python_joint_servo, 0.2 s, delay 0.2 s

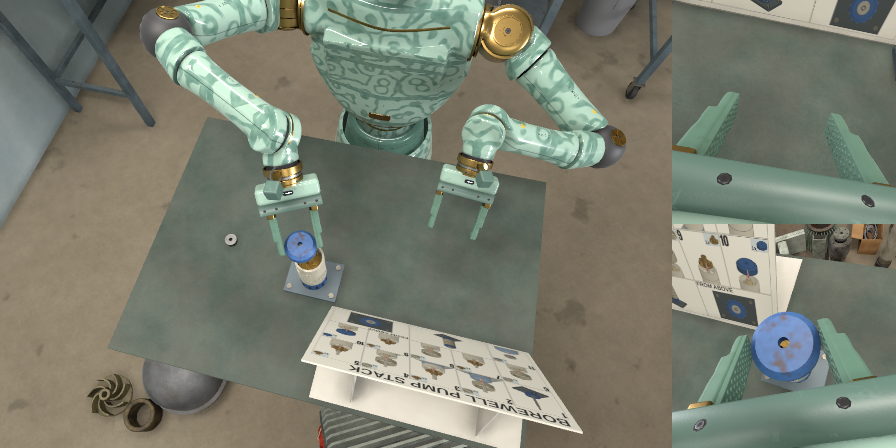R joints 133 30 -107 100 -118 59 38, 653 -62 1031, 64 32 -70, 44 -90 -1, 59. L joints 67 56 -48 143 79 -114 -79, 509 219 928, 71 -6 -70, -8 -100 1, 78. Torso joints 197. Base. Camera 926 101 1821, -38 -12 -92, -24 97 -3
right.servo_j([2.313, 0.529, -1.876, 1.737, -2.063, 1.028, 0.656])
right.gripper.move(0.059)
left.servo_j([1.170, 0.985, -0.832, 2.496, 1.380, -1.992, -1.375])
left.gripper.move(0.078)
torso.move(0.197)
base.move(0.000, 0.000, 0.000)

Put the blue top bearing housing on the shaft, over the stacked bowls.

right.servo_j([2.304, 0.503, -1.872, 1.733, -2.085, 1.029, 0.686])
right.gripper.move(0.046)
left.servo_j([1.169, 0.986, -0.831, 2.497, 1.379, -1.991, -1.376])
